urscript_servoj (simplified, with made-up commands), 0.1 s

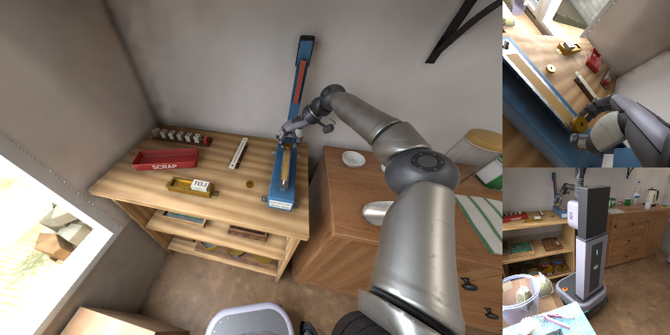R joints 115 40 59 54 -33 -74 -66, 598 -207 900, -1 -1 -100, 33 94 -1, 30, tips 12 18 104, 20 60 105, 4 60 105, -8 35 47. Torso joints 608. Base. Head -7 46. Camera 132 -11 1283, 69 -8 -72, -12 -99 0
servoj([2.0106, 0.6934, 1.0254, 0.9410, -0.5805, -1.2887, -1.1574])
rq_move(162)
set_thumb([0.012, 0.018, 0.104])
set_index([0.020, 0.060, 0.105])
set_middle([0.004, 0.060, 0.105])
set_ring([-0.008, 0.035, 0.047])
set_torso([0.608])
set_base([0.000, 0.000, 0.0000])
set_head([-0.1217, 0.8000])

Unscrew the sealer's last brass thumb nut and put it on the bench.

servoj([2.2545, 0.8065, 0.7995, 1.3605, -0.8411, -0.8501, -0.4038])
rq_move(153)
set_thumb([0.013, 0.016, 0.104])
set_index([0.020, 0.061, 0.105])
set_middle([0.005, 0.062, 0.105])
set_ring([-0.008, 0.035, 0.053])
set_torso([0.609])
set_base([0.000, 0.000, 0.0005])
set_head([-0.1229, 0.7993])
